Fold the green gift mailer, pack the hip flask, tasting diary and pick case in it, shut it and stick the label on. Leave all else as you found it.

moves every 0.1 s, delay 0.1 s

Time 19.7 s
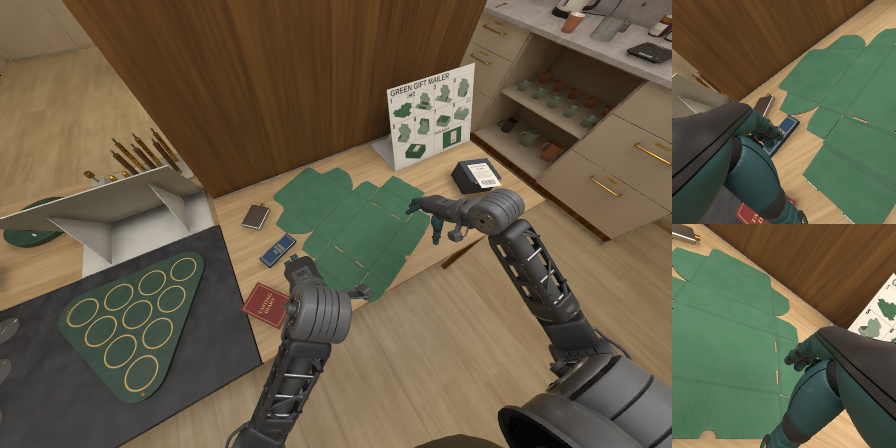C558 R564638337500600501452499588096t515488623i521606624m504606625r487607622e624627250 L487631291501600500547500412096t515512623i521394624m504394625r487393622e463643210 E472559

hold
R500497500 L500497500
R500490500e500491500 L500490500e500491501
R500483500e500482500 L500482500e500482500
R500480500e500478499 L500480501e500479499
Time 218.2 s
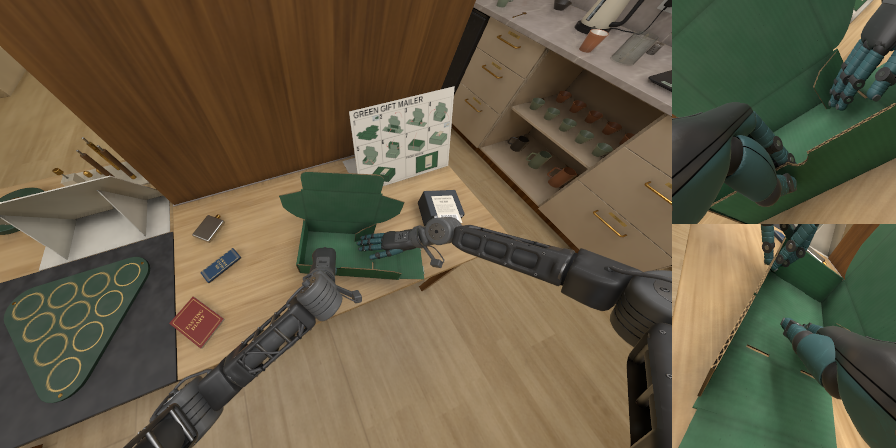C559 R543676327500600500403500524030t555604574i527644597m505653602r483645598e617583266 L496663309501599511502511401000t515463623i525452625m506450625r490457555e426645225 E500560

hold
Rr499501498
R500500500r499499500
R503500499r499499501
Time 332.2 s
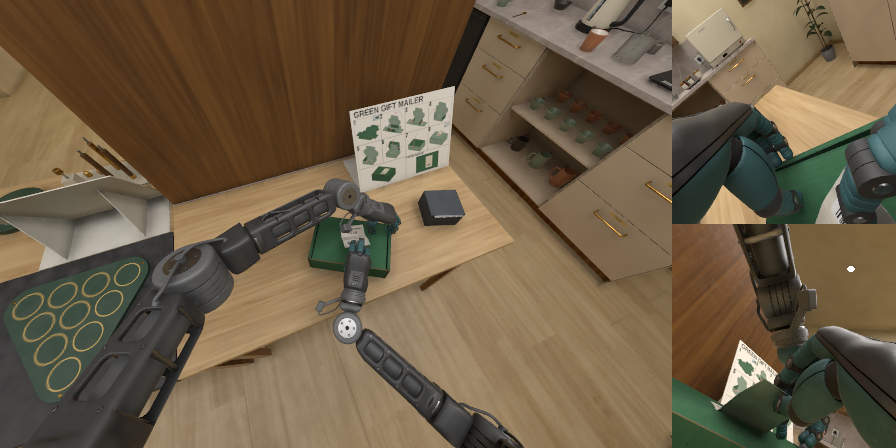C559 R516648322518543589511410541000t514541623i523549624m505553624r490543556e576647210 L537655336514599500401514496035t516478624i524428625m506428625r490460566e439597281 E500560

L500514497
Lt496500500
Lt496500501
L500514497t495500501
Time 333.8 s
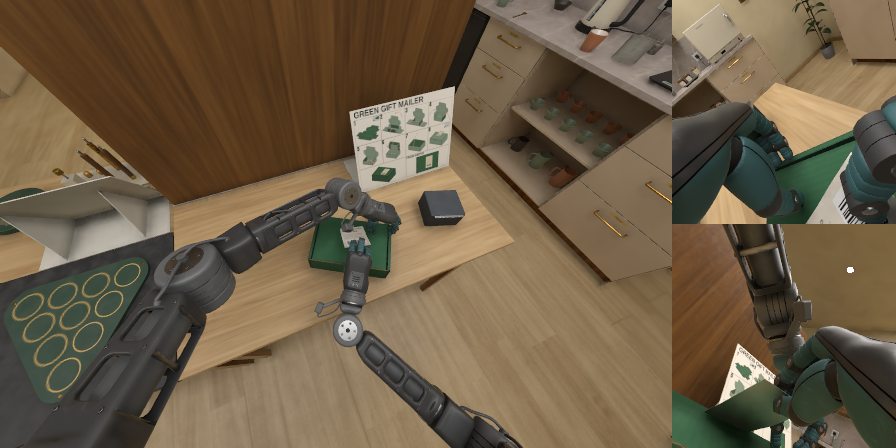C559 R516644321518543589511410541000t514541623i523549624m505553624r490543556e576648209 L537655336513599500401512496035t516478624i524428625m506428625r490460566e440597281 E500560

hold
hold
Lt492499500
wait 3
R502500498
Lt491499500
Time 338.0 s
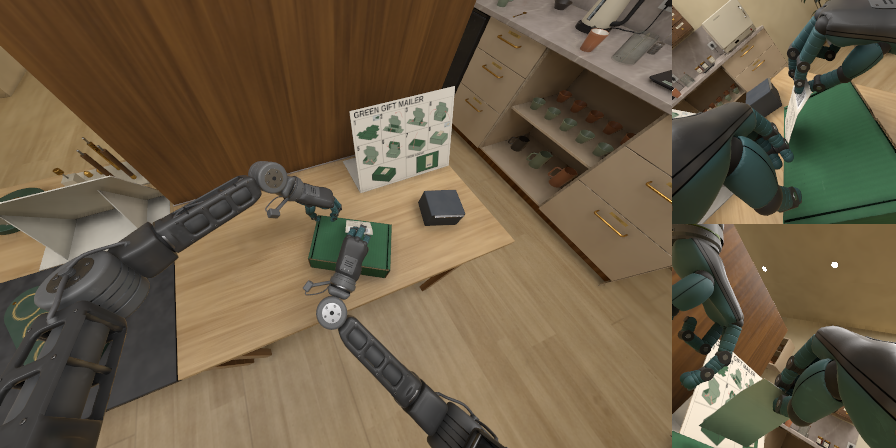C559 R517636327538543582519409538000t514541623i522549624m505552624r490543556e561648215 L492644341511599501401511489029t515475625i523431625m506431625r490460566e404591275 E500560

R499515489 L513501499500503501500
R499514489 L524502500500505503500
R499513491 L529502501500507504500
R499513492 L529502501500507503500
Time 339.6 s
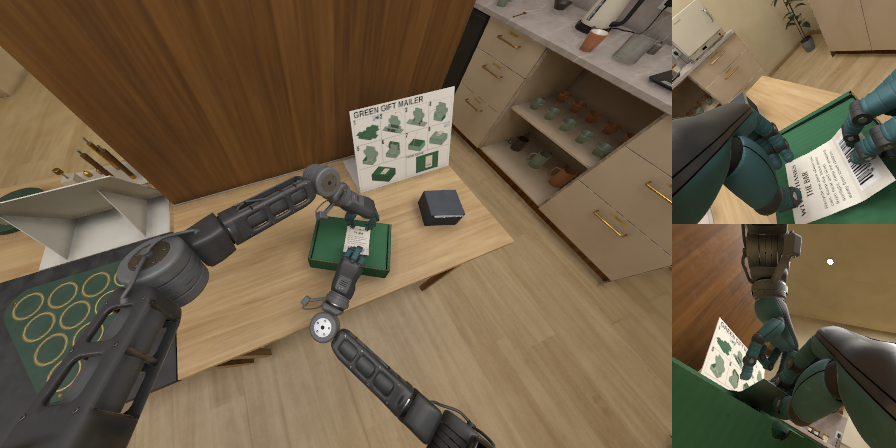C559 R515653319540542581520409538000t514541623i522549624m505552624r490543556e561648211 L520651338503600500400503503029t515475625i523431625m506431625r490460566e428592282 E500560

R501500500
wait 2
L500507498
L500514496
L500515497
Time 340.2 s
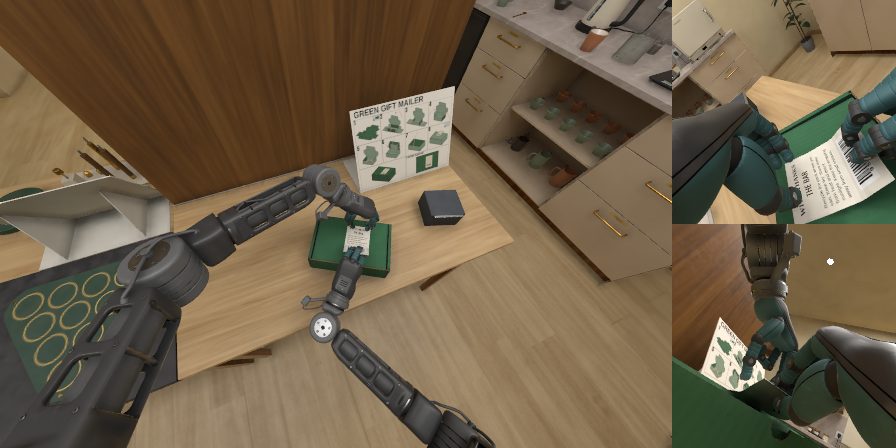C559 R515653319540542581520409538000t514541623i522549624m505552624r490543556e561648211 L520652337503600500400503503029t515475625i523431625m506431625r490460566e428593282 E500560

L500511499
L500508500
L500509500
L500510499
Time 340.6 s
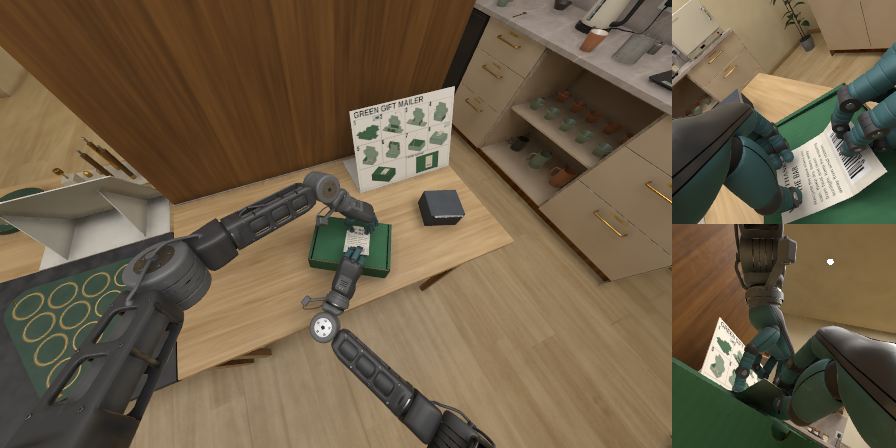C559 R515653319540542581520409538000t514541623i522549624m505553624r490543556e561648211 L520656337503600500400503503029t516476624i523431625m506431625r490460566e429595281 E500560

L500511498
L499511498t498500500
Lt497499500
hold
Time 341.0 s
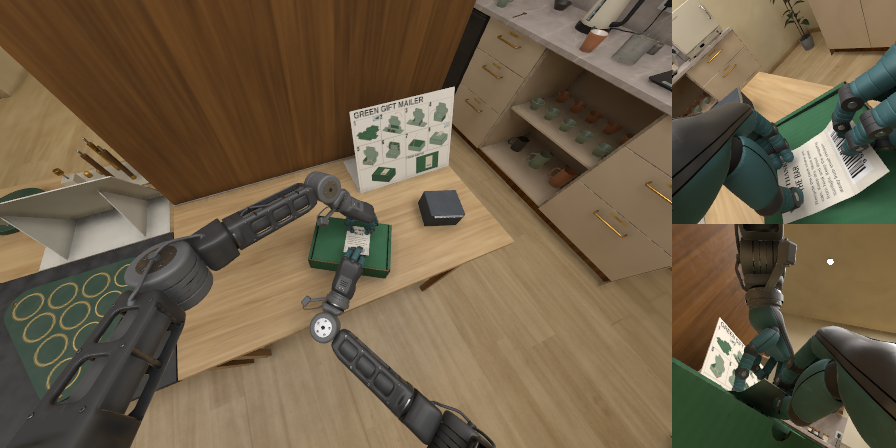C559 R516653319540542581520409538000t514541623i522549624m505553624r490543556e561648211 L520656337503600500400503503030t517476624i523431625m506431625r490460566e429595281 E500560

hold
L500511498500501501500t496499500
Rt504527487 L500511498500501504500
L500512498500500504500
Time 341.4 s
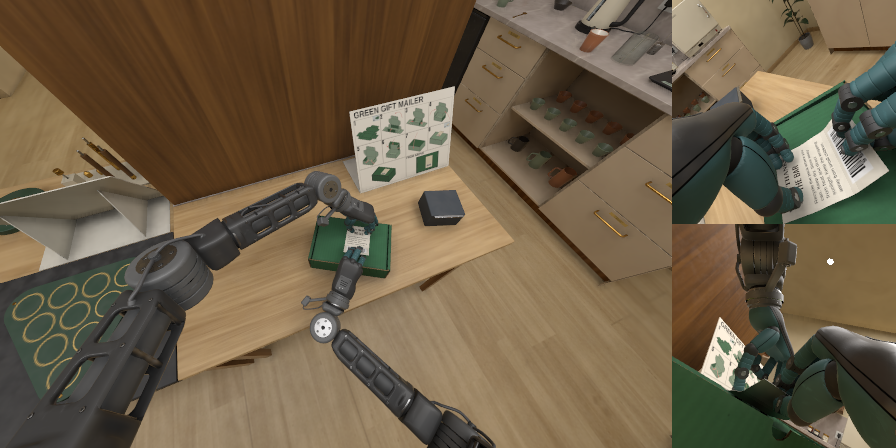C559 R516653319540542581520409538000t514541623i522549624m505553624r490543556e561648211 L520656337500600500400500504030t517476624i523431625m506431625r490460566e431594282 E500560

L499512498500500504500t496499500
L498512498t496498500i501498501m500498501
hold
Li501496501m500496502
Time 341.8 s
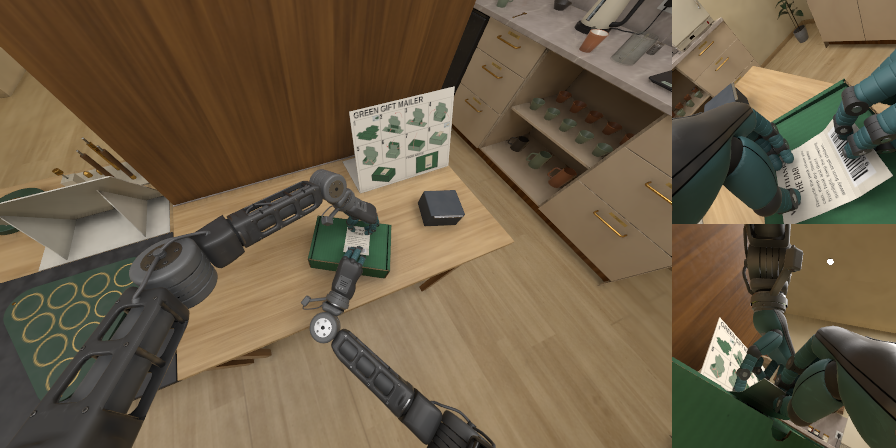C559 R515653319540542581520409538000t514541623i522549624m505553624r490543556e561648211 L520656337497600500400497504028t514476624i523434624m506433624r490460566e432593282 E500560

Lt499499500
L497511498i501495501m500496502
L497506498500500500500m500496502
L497501497t500499500i501494502m500495502
L498496497499500500500
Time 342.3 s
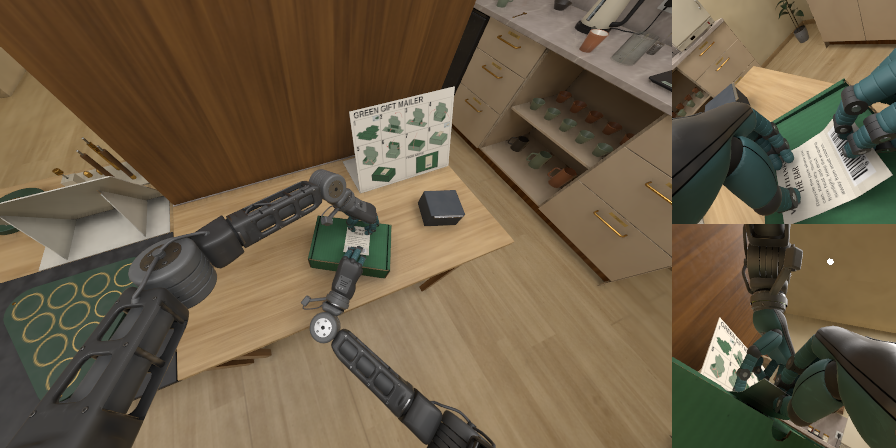C559 R516653319540542581520409538000t514541623i522549624m505552624r490543556e561648211 L520656337498600501400498504029t513475624i524431625m506431625r490460566e431594282 E500560

L499492497t501501500
L499490495t501501500i499502499m501500500
L499493490t501501500i499503499m500502499e489494500
L497498486m500503499e486496499
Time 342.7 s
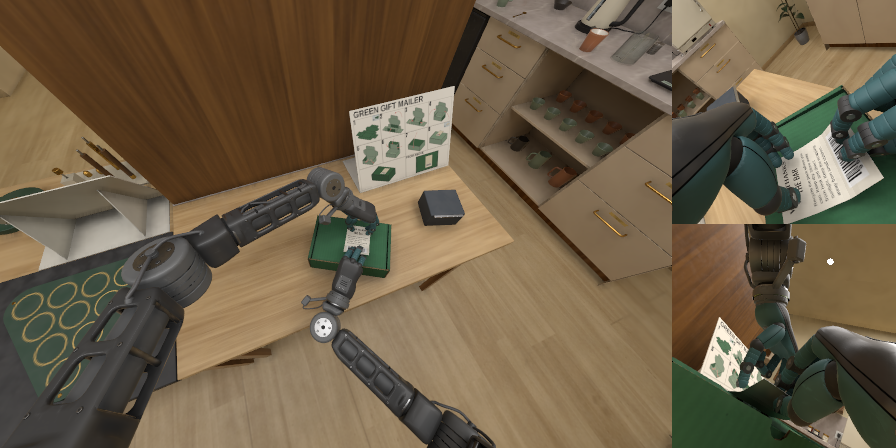C559 R516653319540542581520409538000t514541623i522549624m505552624r490543556e561648211 L519653335498600500400498504032t514475624i524428626m506428626r490460566e429593282 E500560

L497502484e487500498
L498506489i500501500e491503497
R500500501 L500508494e497504498
R500501502 L500510498e500504498
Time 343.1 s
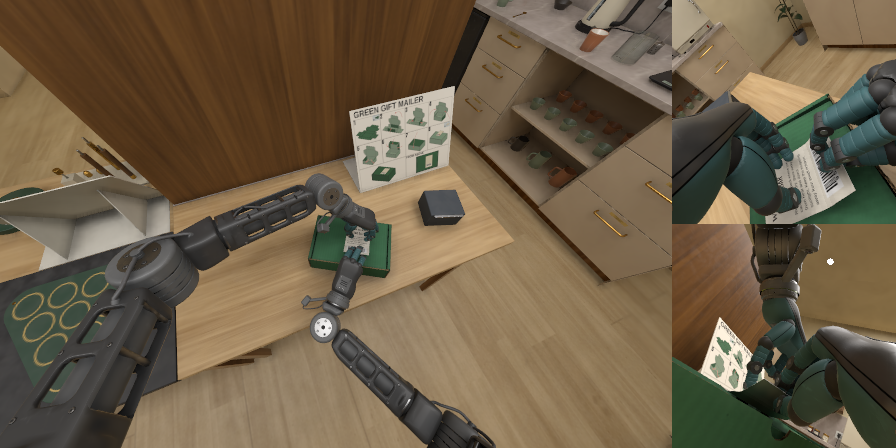C559 R516653319540542581520409538000t514541623i522549624m505552624r490543556e561648211 L518654329498600500400498504030t514475624i524430626m506431625r490460566e424593281 E500560

R501501502 L500511499
L500510500
R500499500 L499511500
L498513500t500499500
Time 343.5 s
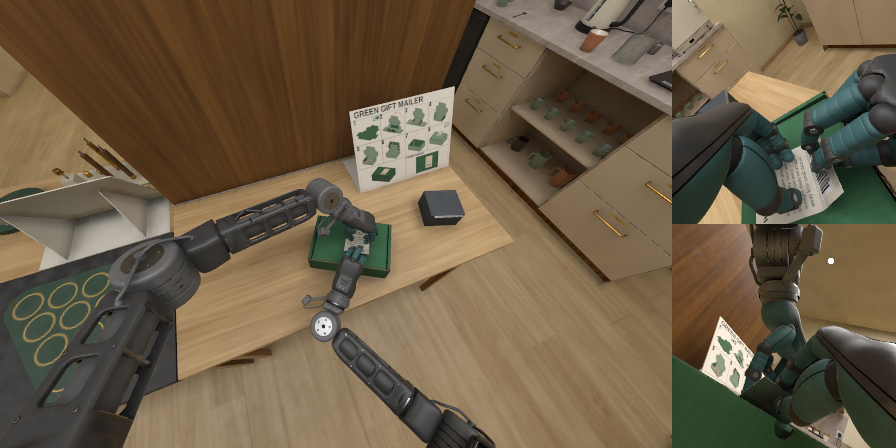C559 R516654320540543581520410538000t514541623i522549624m505553624r490543556e561648211 L519657329498600499400498504030t515477624i524432625m506431625r490460566e425594281 E500560

L498514500
Lt500498500i500498500m500498501
hold
Li500497501
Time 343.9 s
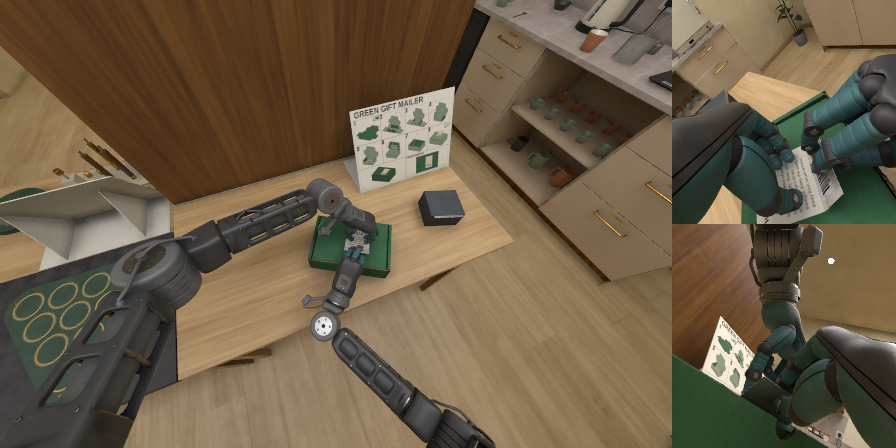C559 R516654320540543581520410538000t514541623i522549624m505553624r490543556e561648211 L519657329498600500400498504030t515477624i524432625m507432624r490460566e425594281 E500560

Lt499497500m500497502
Rt503522490i497487493m500491495
R500497499t501508497i499495498m500497498 L498514499
Rt500499500i500501500m500501500 L498515499t499496499i499496501m499496502
R500497498t500497500i500503500m500503500
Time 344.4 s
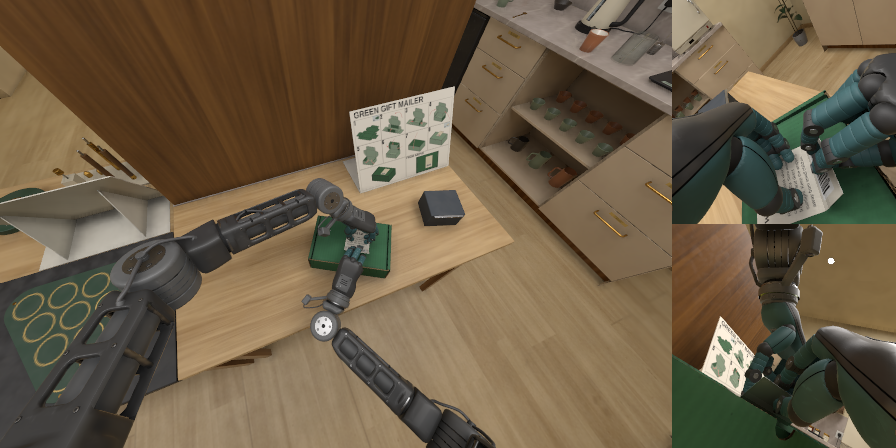C559 R516654320540543581520410538000t514540623i523549624m505553624r490543556e561648211 L519657329498600500400498504030t516477625i524432625m507432625r490460566e425594281 E500560

R500497497t500496500i501506500m500505500
R500498498t501492500i500513501m500509501r500498504 Lm500495502
R500498498t501493500m501508501r500499505 Li500495501
R500498499t502494499i500508501r500499505 Lt499495500m500494503
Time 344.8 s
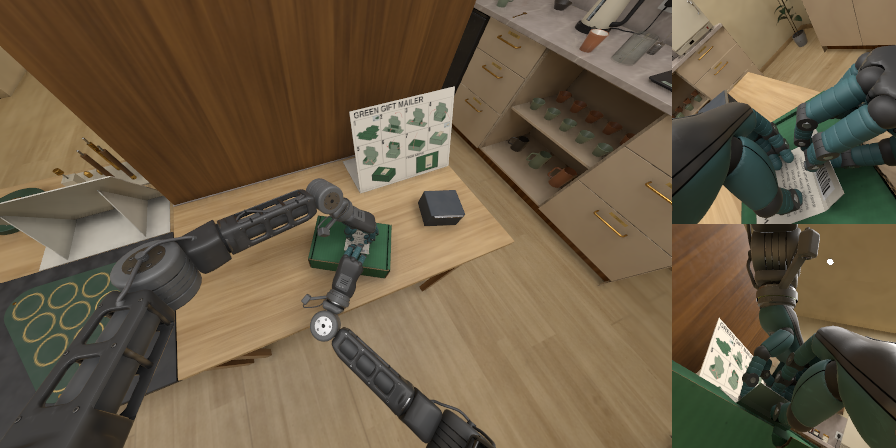C559 R516652320540542581520409537010t513532624i523555624m505559625r490543557e561648211 L519657329499600500400499504030t515477624i523432625m506432625r490460566e425594281 E500560

R500498499t503496500i501504501r500499505 Lt499494500
R500498499t503499500r500499505 Li500494502
R500498498r500499504 Lm500494503
R499499496t503502500
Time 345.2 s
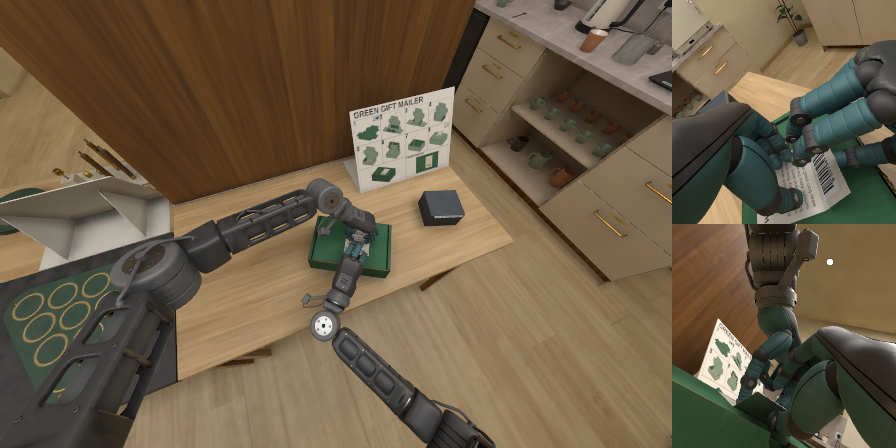C559 R516651320540542581520409537025t514525624i524564625m506564625r490541565e561648211 L519657329498600500400498504030t516477625i523432625m506432625r490460566e425594281 E500560

R499499493t503503500 Lm500493503
R498498491t503505499 Lt498495499
R498498491t502507499
R497497490500500501500t501508498 Li501493501
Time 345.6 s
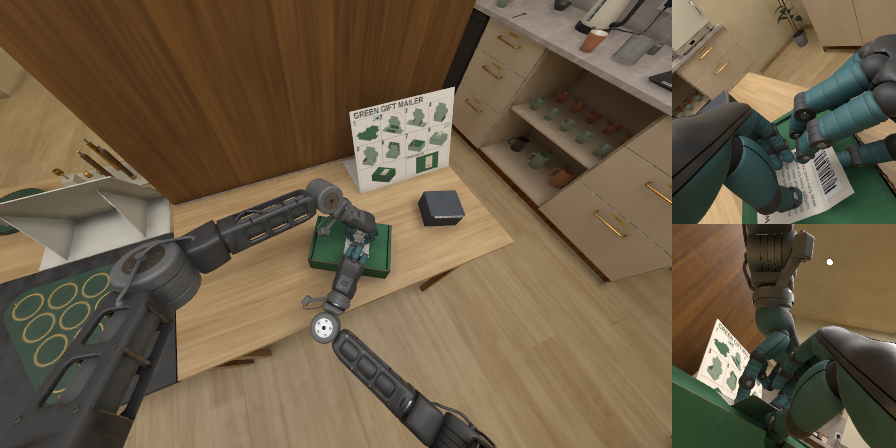C559 R516651318541542581519409537026t517523625i524564625m506564625r490540566e562648210 L519657329499600500400499504028t515475625i523432626m506432625r490460566e425594281 E500560

R496496488t500509498 Lm500492503
R496494486t498510498
R495493484t498511498 Lt499499499m500491503
R495492482t497512497 Li500493501
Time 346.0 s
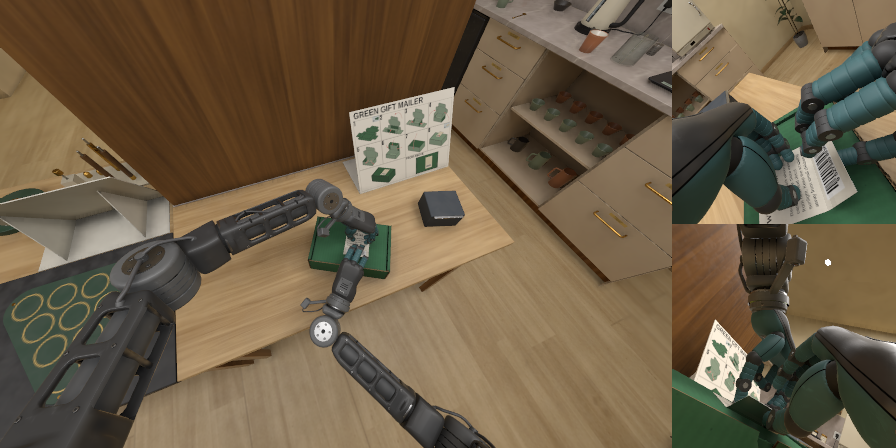C559 R516650316541542581520409537026t518523625i524564625m506564625r490540566e562649208 L519657329499600500400499504026t515472624i524431625m506432625r490460566e424594280 E500560

R495492483t498513497 Lt499502500
R495493487t497513496 Lt500503501i499494501
Rt497514496 Lt501503501m499492503
Rt497515495 Lt501504501i499496501
